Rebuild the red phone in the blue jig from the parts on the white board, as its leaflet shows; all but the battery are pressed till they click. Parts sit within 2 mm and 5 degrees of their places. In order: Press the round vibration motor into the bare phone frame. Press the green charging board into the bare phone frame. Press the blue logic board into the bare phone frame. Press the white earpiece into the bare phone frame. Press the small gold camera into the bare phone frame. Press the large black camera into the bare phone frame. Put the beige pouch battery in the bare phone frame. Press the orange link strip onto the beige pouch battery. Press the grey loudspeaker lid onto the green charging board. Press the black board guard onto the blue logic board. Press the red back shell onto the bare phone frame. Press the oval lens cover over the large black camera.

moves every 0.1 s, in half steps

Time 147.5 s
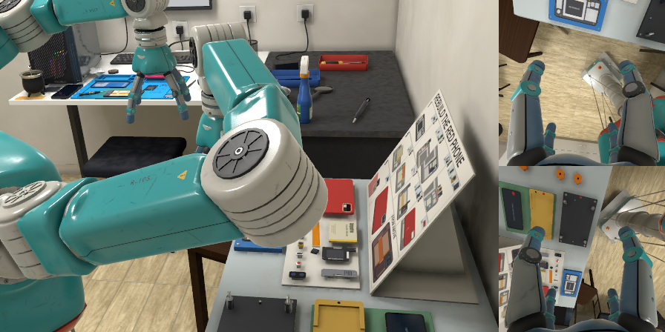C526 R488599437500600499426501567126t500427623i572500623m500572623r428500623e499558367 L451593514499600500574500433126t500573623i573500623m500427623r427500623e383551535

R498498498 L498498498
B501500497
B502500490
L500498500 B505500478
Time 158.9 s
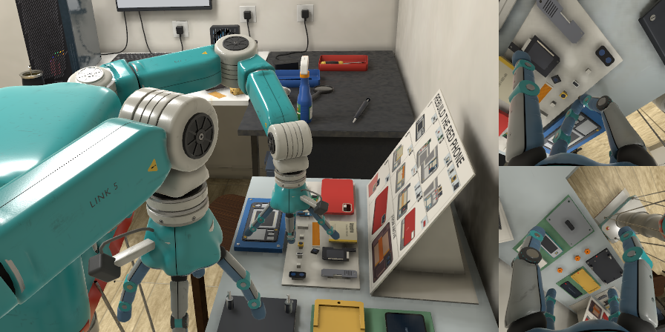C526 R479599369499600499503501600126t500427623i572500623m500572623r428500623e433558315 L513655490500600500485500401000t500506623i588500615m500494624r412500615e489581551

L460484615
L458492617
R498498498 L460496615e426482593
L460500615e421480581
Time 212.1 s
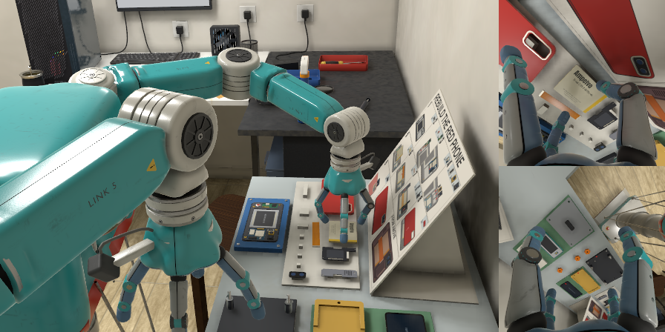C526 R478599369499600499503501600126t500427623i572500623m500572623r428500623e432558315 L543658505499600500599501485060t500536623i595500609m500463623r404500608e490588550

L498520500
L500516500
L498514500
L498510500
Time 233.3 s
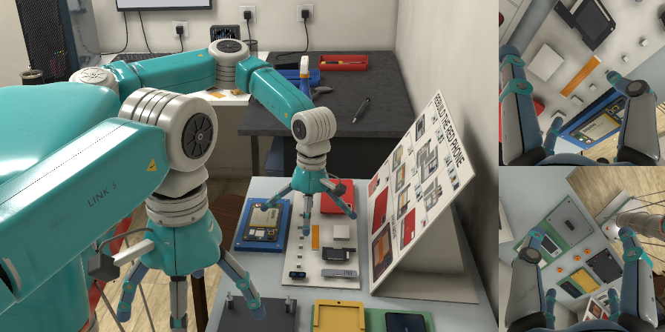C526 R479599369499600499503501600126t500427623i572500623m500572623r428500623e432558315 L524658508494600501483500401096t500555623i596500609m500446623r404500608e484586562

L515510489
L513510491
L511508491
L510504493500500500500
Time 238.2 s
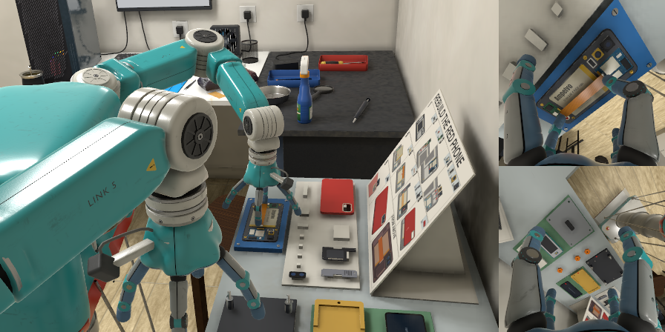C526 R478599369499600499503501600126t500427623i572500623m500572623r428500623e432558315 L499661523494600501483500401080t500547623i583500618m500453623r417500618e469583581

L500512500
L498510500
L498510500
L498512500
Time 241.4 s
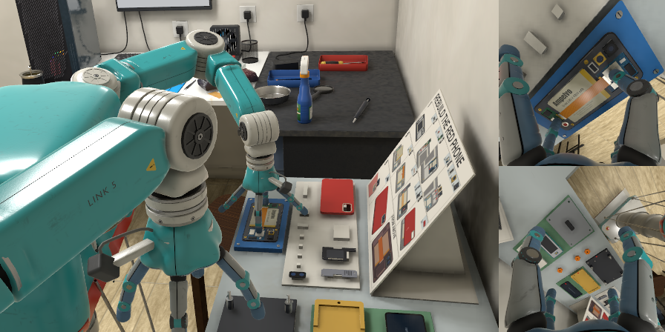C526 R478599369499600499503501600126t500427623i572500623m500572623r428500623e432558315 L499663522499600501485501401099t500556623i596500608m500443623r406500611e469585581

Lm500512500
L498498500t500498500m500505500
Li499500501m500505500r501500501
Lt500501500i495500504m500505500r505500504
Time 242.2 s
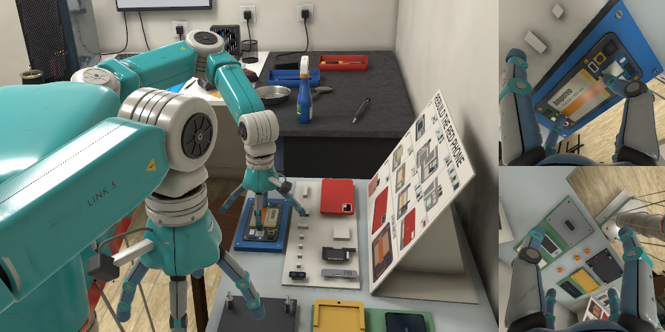C526 R478599369499600499503501600126t500427623i572500623m500572623r428500623e432558315 L499663522499600501485501401080t500548623i591500613m500454623r410500613e469584581

Li494500504r505500503
Lr503500502
L498498500
L498496500i497500502r503500502
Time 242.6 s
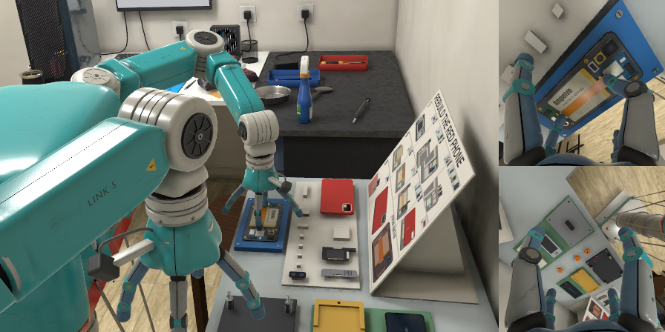C526 R478599369499600499503501600126t500427623i572500623m500572623r428500623e432558315 L499663522499600501485501401080t500548623i585500617m500455623r414500617e468584581

L500492500r502500501
L500490502
L502490504r501500500
L502492506
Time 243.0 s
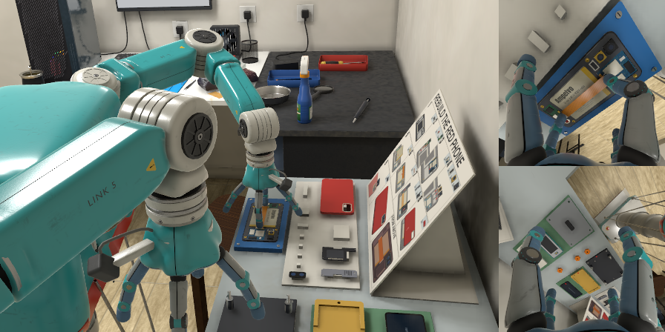C526 R478599369499600499503501600126t500427623i572500623m500572623r428500623e432558315 L499662522499600501485501401080t500549623i583500618m500455623r417500618e468584582

L505492508
L502494506
hold
hold
L498502502
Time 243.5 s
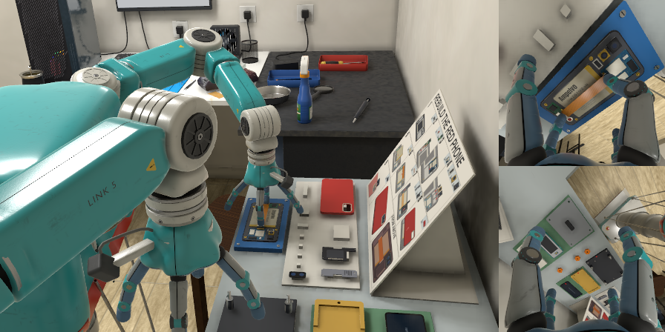C526 R478599369499600499503501600126t500427623i572500623m500572623r428500623e432558315 L500661523499600501485501401080t500549623i583500618m500455623r417500618e467583582

L498506504
L498508504
L498506500
L498506500
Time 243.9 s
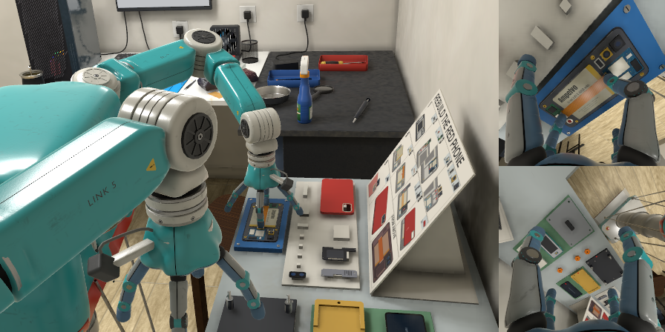C526 R478599369499600499503501600126t500427623i572500623m500572623r428500623e432558315 L500663524499600501485501401080t500549623i583500618m500455623r417500618e467584582

L498510500
L498514500
L498516500
L498514500498500500500
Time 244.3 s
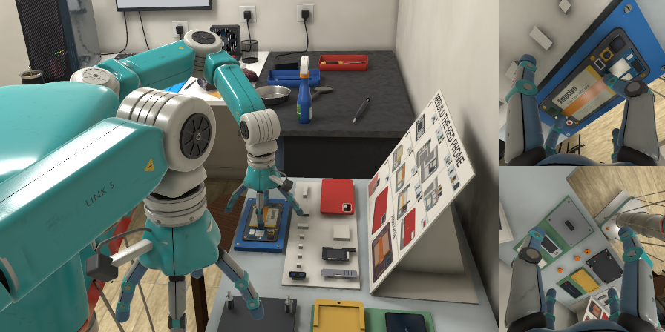C526 R478599368500600499503501600126t500427623i572500623m500572623r428500623e432558315 L500663524500600501485501401080t500549623i583500618m500455623r417500618e468584582

hold
hold
L498506500
L498498500t500499500i503500498m500501501r497500498
L498494500t500503500i509500494m500495501r493500495
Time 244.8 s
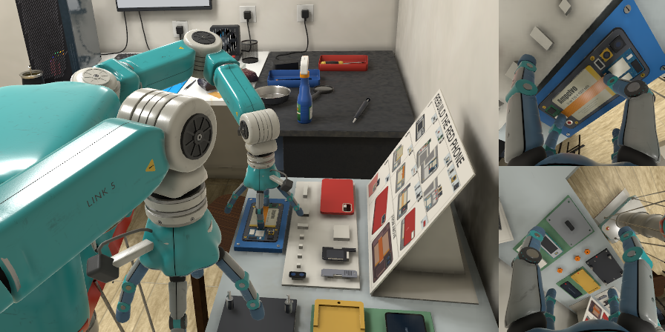C526 R478599369499600499503501600126t500427623i572500623m500572623r428500623e432558315 L500663524499600501485501401080t500549623i583500618m500455623r416500617e467584582

L498488500t500506500i511500492m500491500r491500494
L498480500i511500492m500490500r492500495
L500476500r495500496
L500476500r495500496
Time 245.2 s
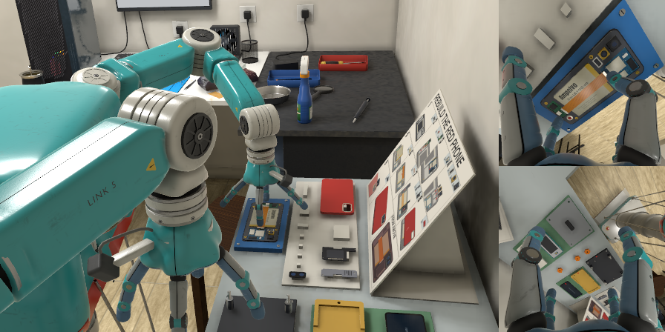C526 R478599369499600499503501600126t500427623i572500623m500572623r428500623e432558315 L500660524499600500485500401095t500554623i595500610m500446623r407500611e467583583

L498480500
L498486500
Le500490500
hold
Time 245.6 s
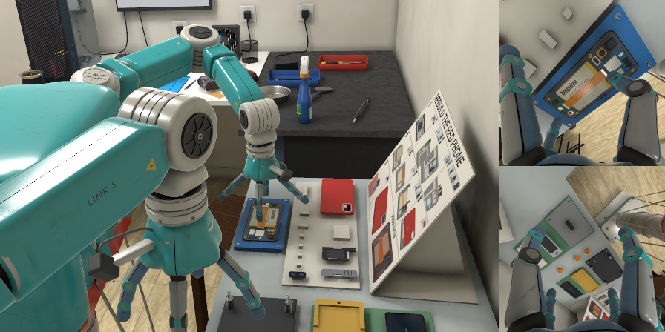C526 R478599369499600499503501600126t500427623i572500623m500572623r428500623e432557315 L500658524499600500485500401096t500555623i596500609m500445623r403500608e466581583

hold
hold
hold
L509488485500518500500t500490500m500508500
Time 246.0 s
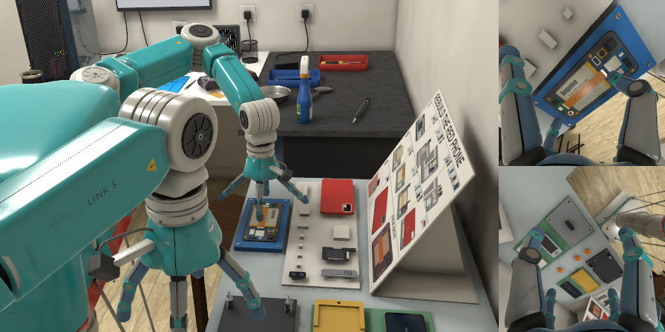C526 R478599369499600499503501600126t500427623i572500623m500572623r428500623e432557315 L500658524499600500485500401096t500555623i596500609m500445623r403500608e466581583

L522480466500538500500t500487500m500512500
L538480441498552500500m500512500
L549486425498558500500t500499500m500505500r501500501
L554490416498564498500t500489498i498500502m500520496r504500503
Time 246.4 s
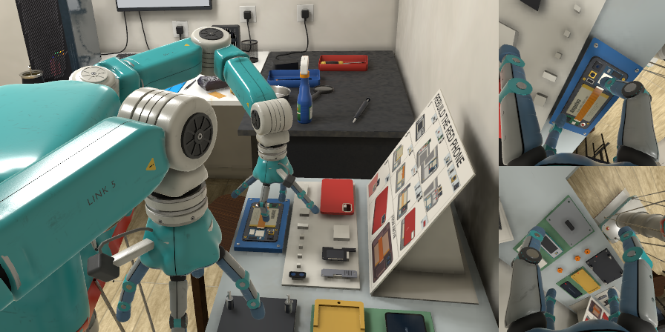C526 R478599369499600499503501600126t500427623i572500623m500572623r428500623e432557314 L507655513499600500452499412073t500543623i596500609m500456623r403500608e475582574

L556492412498568498500t500502500i500500499m500502500r501500500
L556496412498570498500t500495499m500507499
L556498412498570498500t500503501i501500499m500493502r498500498
L556498412496570496500i503500497m500495501r499500500
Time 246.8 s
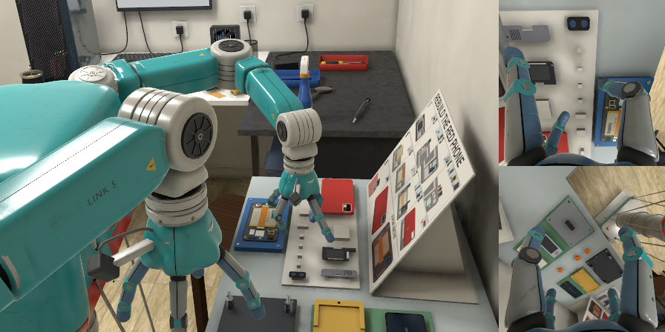C526 R478599369499600499503501600126t500427623i572500623m500572623r428500623e432557314 L518654496499600498419498442063t500540623i594500611m500463622r405500609e487585557

L556500414496570496500i503500497r500500501
L556504414498566496500i503500497r499500500
L551510420498562496500i503500497
L538516439498554496500
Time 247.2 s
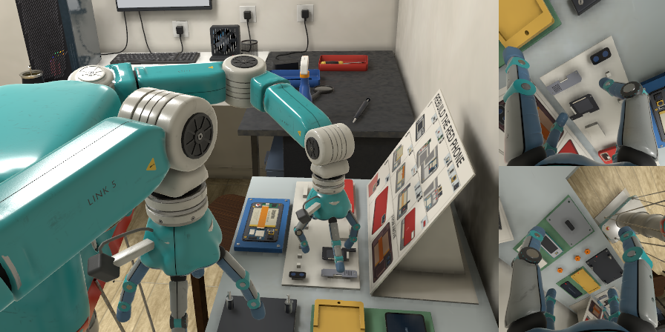C526 R479599368499600499503501600126t500427623i572500623m500572623r428500623e432557314 L532656475499600496400498493069t500541623i594500611m500459623r404500609e493589537

L525518460498546496500
L513510481498528498500
hold
L498498500
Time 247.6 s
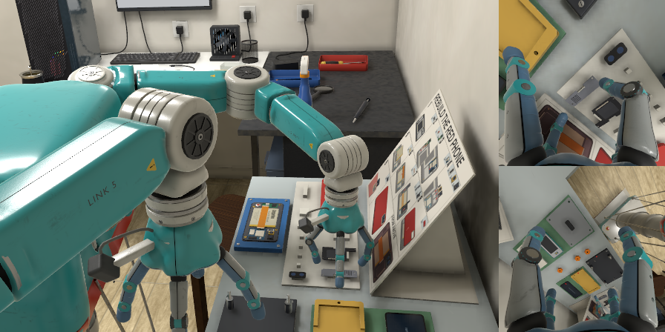C526 R479599369499600499503501600126t500427623i572500623m500572623r428500623e432557314 L535659470498600495401499515069t500541623i594500611m500459623r404500609e494592530

hold
L498500500
L500508502
L500516502
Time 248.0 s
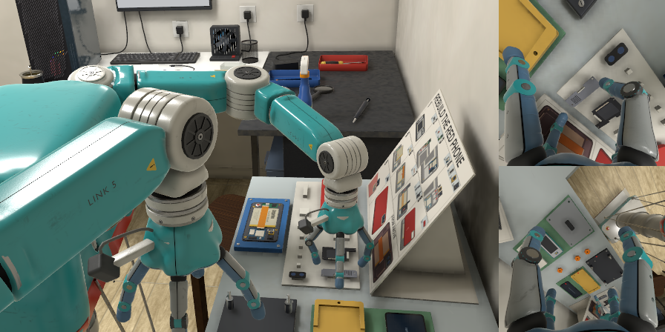C526 R478599369499600499503501600126t500427623i572500623m500572623r428500623e432557314 L535660470499600495401499515069t500541623i594500611m500459623r404500609e494592530

L500520500
L500518500
L500514500
L500508500
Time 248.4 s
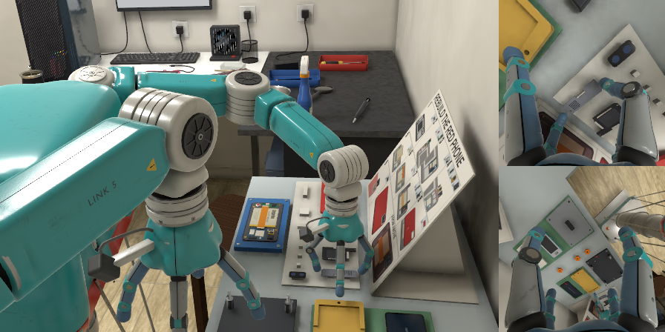C526 R479599369499600499503501600126t500427623i572500623m500572623r428500623e432557314 L536664470499600495401499515069t500541623i594500611m500459623r404500609e494595529

hold
hold
L498498500
hold
Lt500496500i502500498m500504500
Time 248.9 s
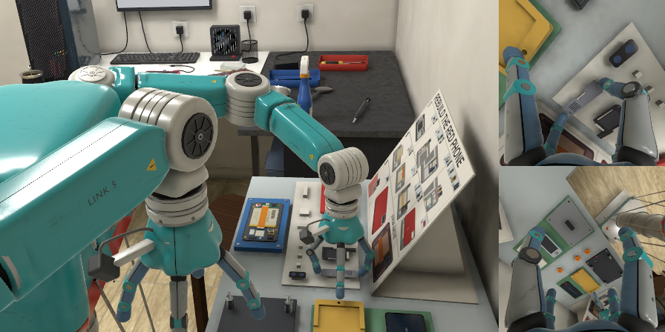C526 R478599369499600499503501600126t500427623i572500623m500572623r428500623e432557314 L536665470499600495401499515069t500541623i594500611m500459623r404500609e494595529

Lt500488500m500512500
Lt500488500m500512500
Lt500498499m500503499
Lt500498498i500500499m500506498r502500502
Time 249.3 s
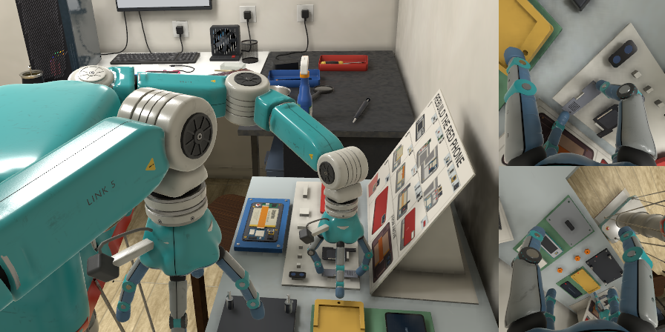C526 R478599369499600499503501600126t500427623i572500623m500572623r428500623e432557314 L536664470499600495401499515061t500536624i593500611m500462624r404500609e494595529

Lt500493498i498500501m500511497r504500503
Li498500502r505500504
Li499500501r504500503
Lr505500504
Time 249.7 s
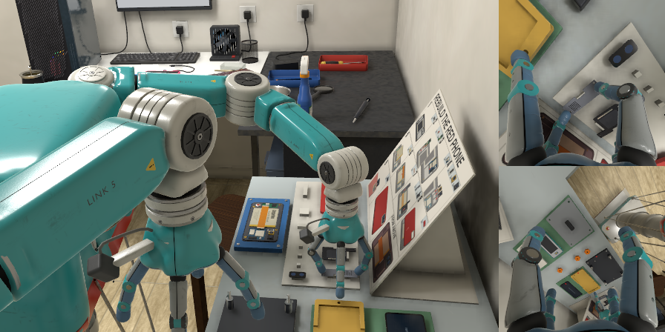C526 R478599369499600499503501600126t500427623i572500623m500572623r428500623e432557314 L536664470499600495401499515054t500533623i589500614m500466623r409500613e494595529

Li499500500r505500504
L498500500i499500500
L498498500r501500501
Li496500502r499500499
Li495500503
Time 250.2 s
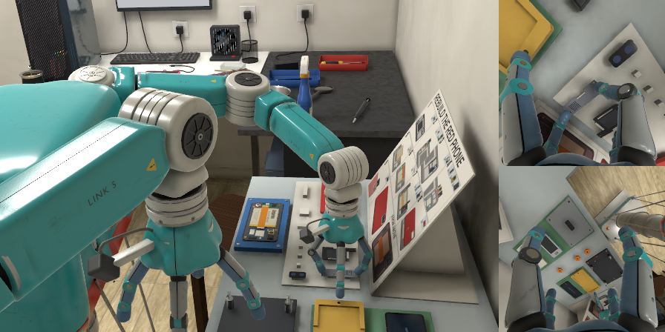C526 R478599369499600499503501600126t500427623i572500623m500572623r428500623e432557314 L536664470499600495401499515054t500533623i587500615m500466623r413500616e494595529

L498494500
L498490500
L498484500
L498478502
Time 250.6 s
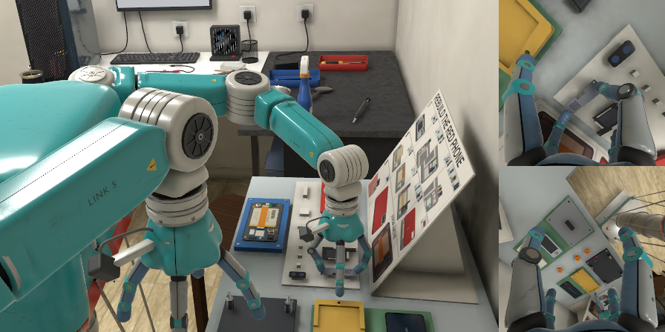C526 R479599369499600499503501600126t500427623i572500623m500572623r428500623e432557314 L535663470499600495401499515054t500533623i583500618m500466623r415500617e494594529

L491468517
L480462537
L465466569
L450474594
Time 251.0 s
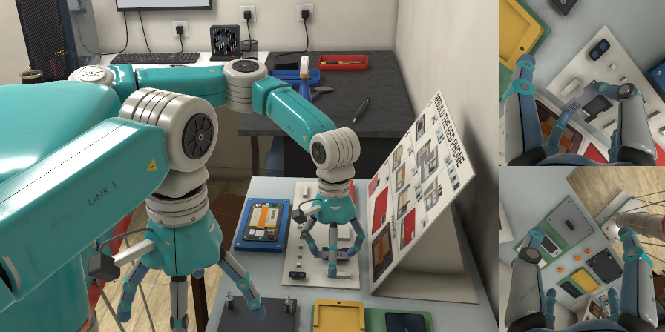C526 R479599368499600499503501600126t500427623i572500623m500572623r428500623e432557314 L532656478499600495401500515054t500533623i583500618m500466623r415500617e493590539

L445482606e462474615
L443488608e455472605
L443494608e447480600
L445496608
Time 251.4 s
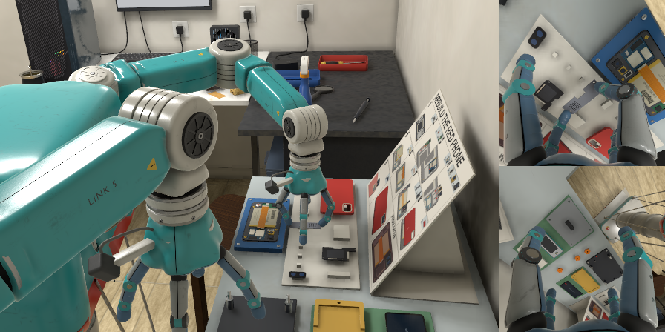C526 R479599369499600499503501600126t500427623i572500623m500572623r428500623e432557315 L520654501499600495401500515054t500533623i583500618m500466623r415500617e483584563

L443502608
L445502606
L445508606
L449512600
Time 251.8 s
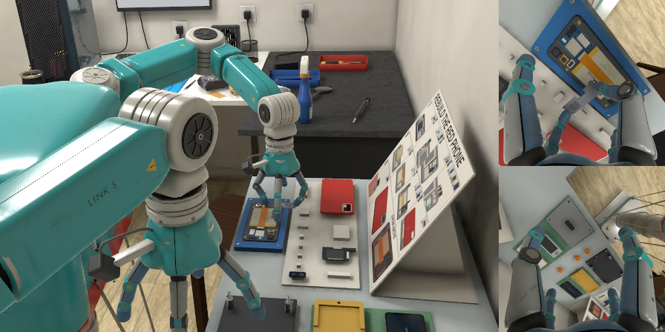C526 R478599369499600499503501600126t500427623i572500623m500572623r428500623e432558315 L509655524499600495401500514054t500533623i583500618m500466623r415500617e467582582

L459520579
L471524552
L486518525
L495506508
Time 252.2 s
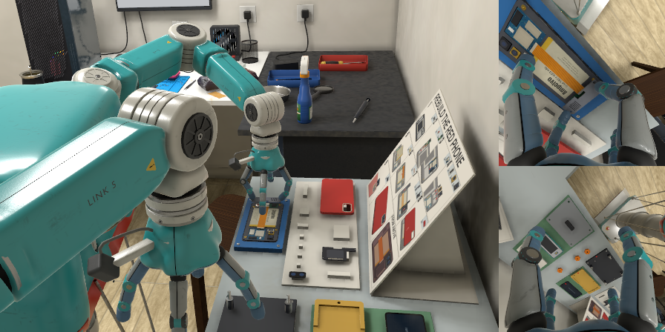C526 R478599369499600499503501600126t500427623i572500623m500572623r428500623e432558315 L502660536499600495401499515054t500533623i583500618m500466623r415500617e458581589

hold
L500496500
hold
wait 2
L500498498
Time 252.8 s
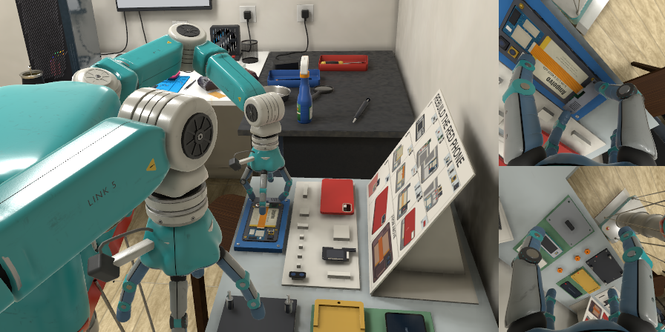C526 R478599369499600499503501600126t500427623i572500623m500572623r428500623e432558315 L502660536498600495401499515054t500533623i583500618m500466623r415500617e458581589

hold
L500496500
hold
hold
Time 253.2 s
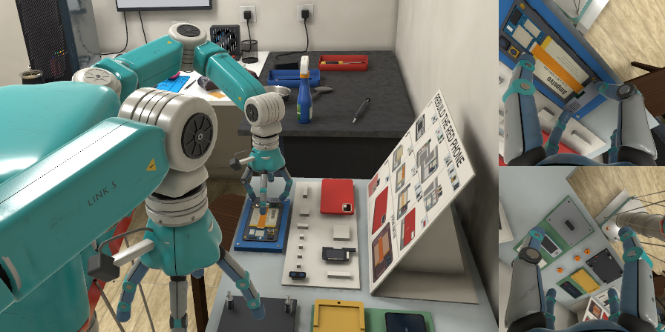C526 R478599369499600499503501600126t500427623i572500623m500572623r428500623e432558315 L502660536498600495401499515054t500533623i583500618m500466623r415500617e458581589

L500506500t500492498i498500501m500511497r497500498
L502514502t500491497i496500502m500514496r498500499
L500516502t500490497i495500503r499500500
L500510502
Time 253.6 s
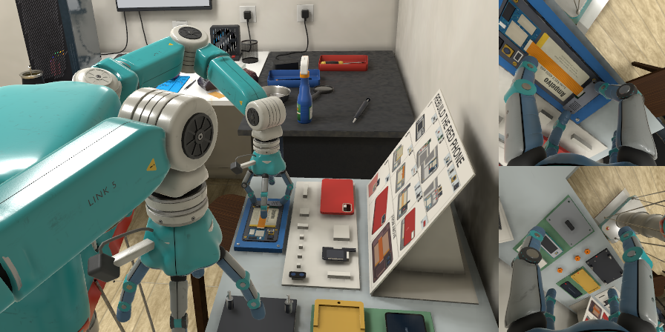C526 R478599369499600499503501600126t500427623i572500623m500572623r428500623e432558315 L503663537498600495401499515054t500533623i580500620m500466623r414500617e458583589

L500508500i496500502r502500501
L500510500
L500514500
L498518500
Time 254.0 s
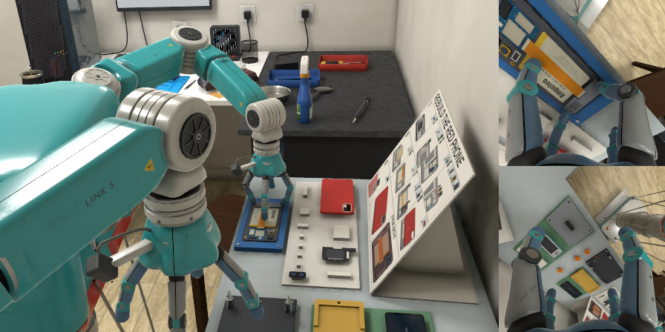C526 R478599368500600499503501600126t500427623i572500623m500572623r428500623e432557315 L503663536499600495401499515054t500535623i577500621m500467622r419500620e459583589

hold
hold
L498508500t500489498i499500501
L498498500t500493499i504500498m500508499
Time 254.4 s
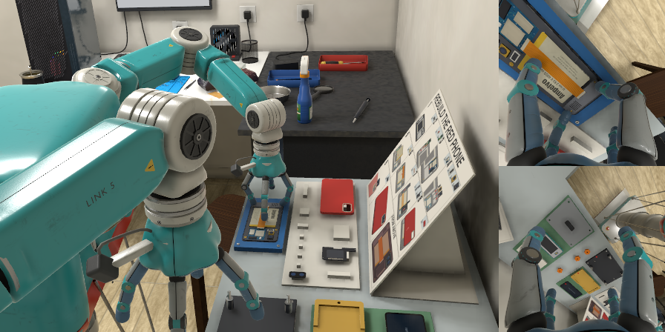C526 R478599368499600499503501600126t500427623i572500623m500572623r428500623e432558315 L503664536498600495401499515054t500534623i576500621m500467622r419500620e459584589

L498492500t500501500i511500494m500499501r492500494
L498488500t500505500i515500491m500493501r487500491
L500480500t500507500i514500491m500492501
L500476500t500505500i511500492
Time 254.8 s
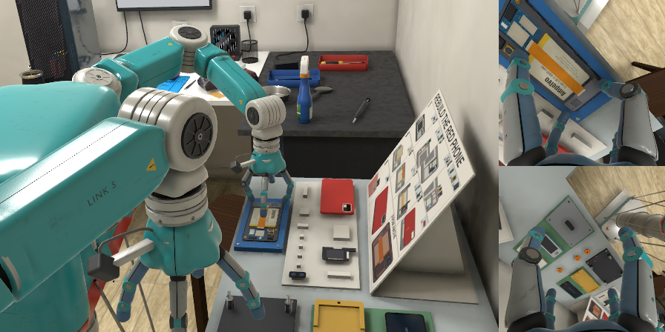C526 R478599369499600499503501600126t500427623i572500623m500572623r428500623e432558315 L503661536498600495401499515064t500539623i591500613m500462623r410500614e458583589

L498476500m500497500
L498478500r497500497
Lr497500497
Li501500499r497500497
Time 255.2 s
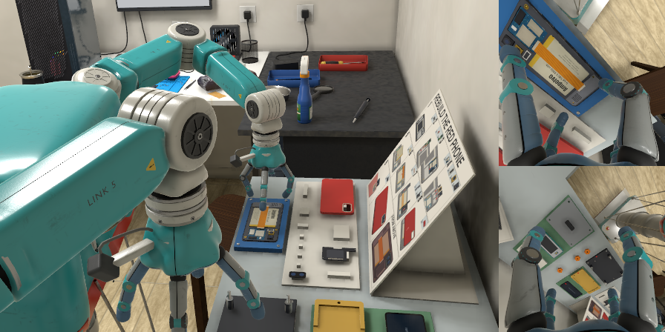C526 R478599369499600499503501600126t500427623i572500623m500572623r428500623e432558315 L503658536498600495401499515067t500540623i596500609m500460623r408500612e457581589

hold
Lr495500495
hold
Lr497500497
Lr497500497
L498498500
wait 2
L511488481t500496500m500504500e519494487
L525478460502500500500t500495500m500505500
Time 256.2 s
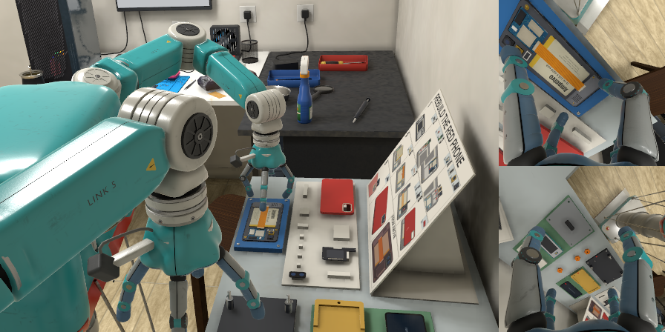C526 R478599369499600499503501600126t500427623i572500623m500572623r428500623e432558315 L504657535498600495401499515066t500540623i595500610m500460623r408500612e459580588

L542478433m500505500
L554484412504500500500t500495500m500505500
L560490404t500497500m500505499
L561494400502500498500t500487496i499500501m500520494r498500498
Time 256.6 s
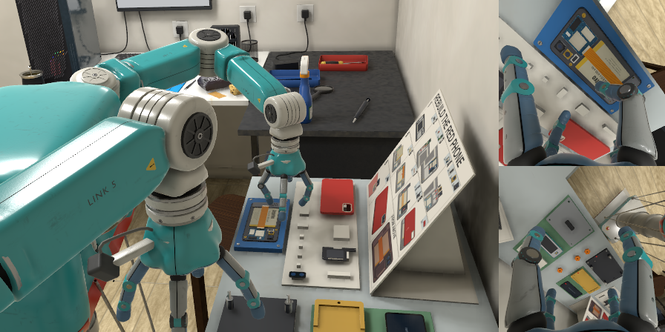C526 R478599369499600499503501600126t500427623i572500623m500572623r428500623e432558315 L514654518498600497401499515054t500534623i595500610m500466623r408500612e474583576

L561496400502500498500t500496499i501500499m500506498r496500497
L562500402504500498500t500488497i499500501m500517495r498500498
L562504404t500505502i502500498m500492503r494500495
L556508408m500491503r497500497
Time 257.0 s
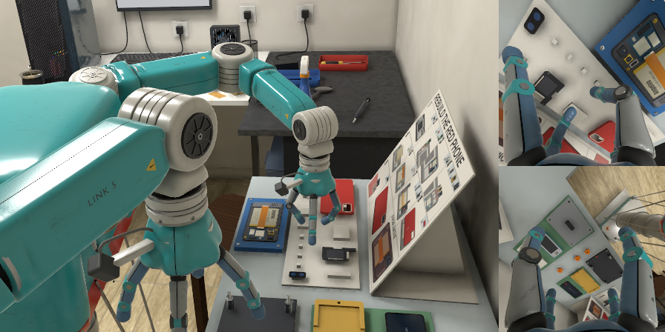C526 R478599368499600499503501600126t500427623i572500623m500572623r428500623e432558315 L528655497499600499401499515031t500524621i594500610m500480620r407500612e488587555

L543514427502500498500
L529518452r497500497
L514512477
Lr497500497
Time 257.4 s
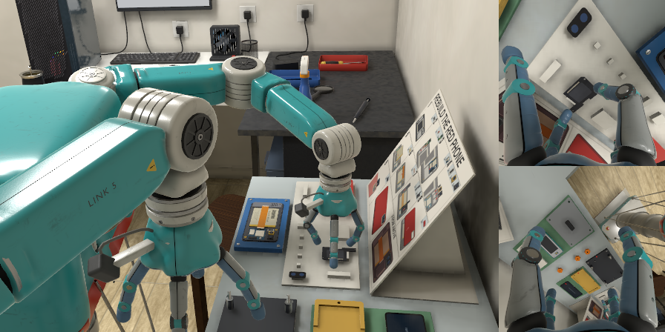C526 R479599368499600499503501600126t500427623i572500623m500572623r428500623e432558315 L535658486499600501401499514049t500531623i595500610m500469623r407500611e492590541

Lr497500497
L498496500500500500500r497500497
hold
hold
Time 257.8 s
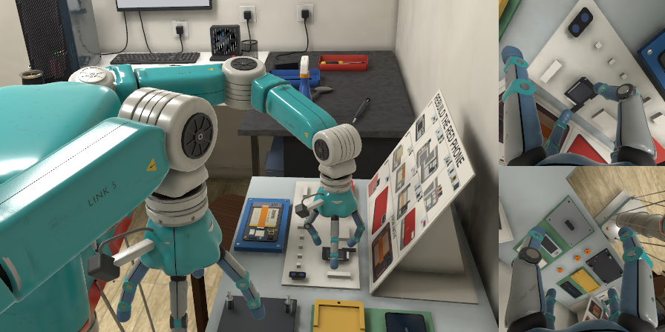C526 R479599369499600499503501600126t500427623i572500623m500572623r428500623e432558315 L535659485499600500401499515050t500532623i595500610m500468623r407500611e492590541

L500508502
L500518502500502498500
L500522500
L498518498
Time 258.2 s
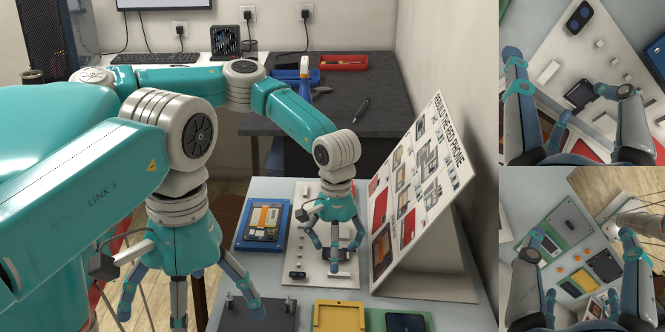C526 R479599369499600499503501600126t500427623i572500623m500572623r428500623e432558315 L535662485500600500401500515050t500532623i595500610m500468623r407500611e492592541

L498514500
L498508500
L500502500
hold
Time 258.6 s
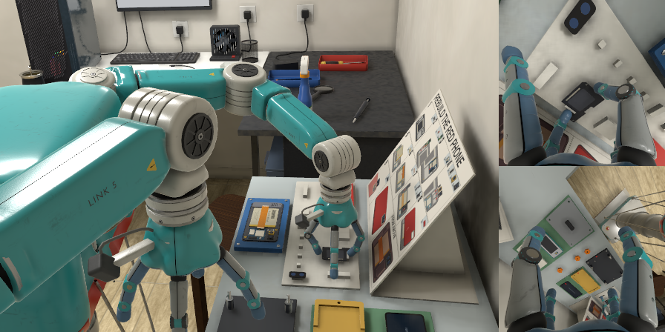C526 R479599369499600499503501600126t500427623i572500623m500572623r428500623e432558315 L535664485500600500401500515050t500532623i595500610m500468623r407500611e492594541

L498498500
hold
Lt500496500m500504500r497500497
Lt500489500m500512500
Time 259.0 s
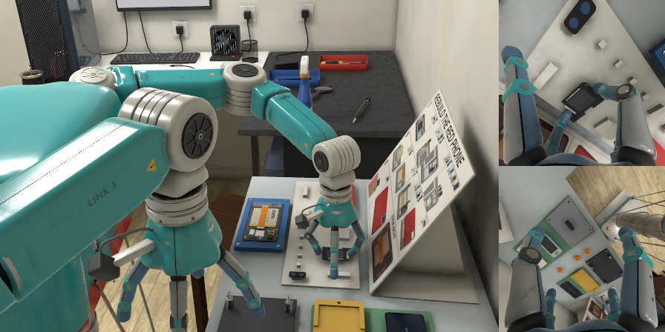C526 R478599369499600499503501600126t500427623i572500623m500572623r428500623e432558315 L535665485500600500401500515050t500532623i595500610m500468623r407500611e492594541

Lt500489500
Lt500496500m500505500
Lt500500499i500500499m500506497r498500498
Li498500502m500507496r501500500
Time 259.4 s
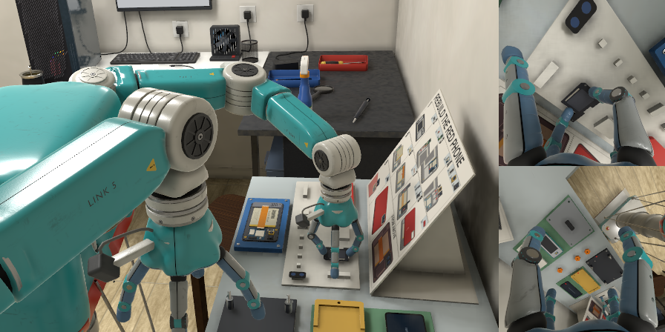C526 R479599369499600499503501600126t500427623i572500623m500572623r428500623e432558315 L536664485501600500401501515038t500523623i594500610m500472624r408500612e492594541

Lt500501499i497500503r502500501
Li497500502r501500501
Li497500502
Lr499500499
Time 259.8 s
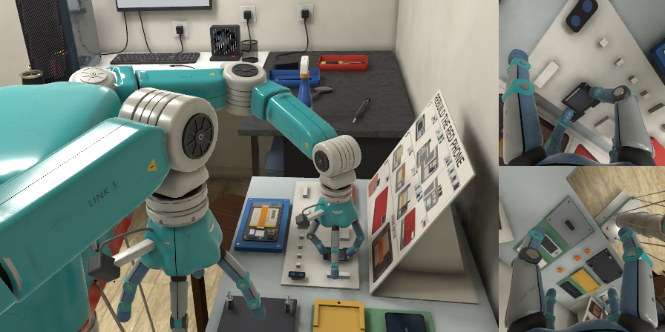C526 R479599369499600499503501600126t500427623i572500623m500572623r428500623e432558315 L536664485501600500401500515038t500524622i590500614m500472623r411500615e492594541

Li496500503
Li495500503
L496498500r502500501
L496496500r503500502
